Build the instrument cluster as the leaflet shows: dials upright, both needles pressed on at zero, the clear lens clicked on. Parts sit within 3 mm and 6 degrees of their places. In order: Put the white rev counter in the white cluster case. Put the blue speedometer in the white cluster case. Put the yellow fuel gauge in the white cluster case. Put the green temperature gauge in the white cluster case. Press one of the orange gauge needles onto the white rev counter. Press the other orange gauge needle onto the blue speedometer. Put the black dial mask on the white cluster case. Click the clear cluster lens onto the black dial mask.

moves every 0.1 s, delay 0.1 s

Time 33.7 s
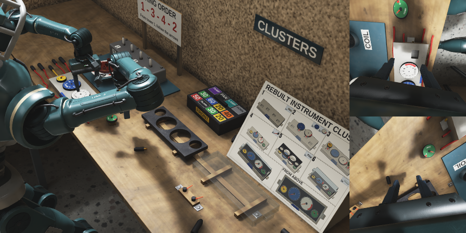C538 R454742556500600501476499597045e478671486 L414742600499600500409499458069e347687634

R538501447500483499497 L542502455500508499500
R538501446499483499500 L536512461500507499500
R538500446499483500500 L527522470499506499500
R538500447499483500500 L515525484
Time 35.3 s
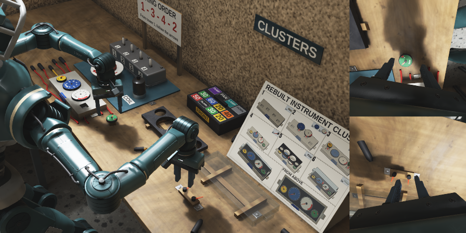C538 R505754486500600500414500551035e454704430 L435753577500600500404500472069e372693617

hold
hold
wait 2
R500510504 L502509503500500500497
R501519508500500500490 L503518506500500500487
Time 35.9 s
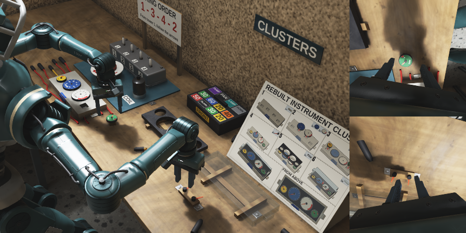C538 R505754486500600500414500551035e454704430 L435753577500600500404500472069e372693617

R501522506 L503521505
R501520503 L501518502
R500512500 L500511499
R500504500
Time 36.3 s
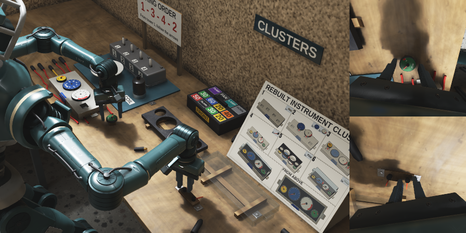C538 R505763488500600500414500551025e456703431 L436762579500600500404500472056e372697617

L500500500
R500500500500500500475 L499500500500500500475
hold
L500500500
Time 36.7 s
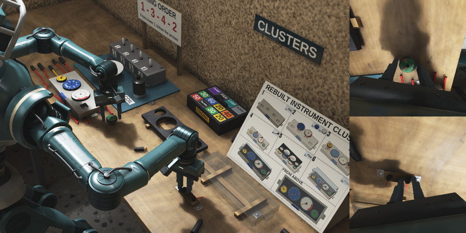C538 R505763488500600500414500551017e456702431 L436762579500600500404500472046e372698617

hold
hold
hold
R500491500 L500490500
R499479501 L500478501
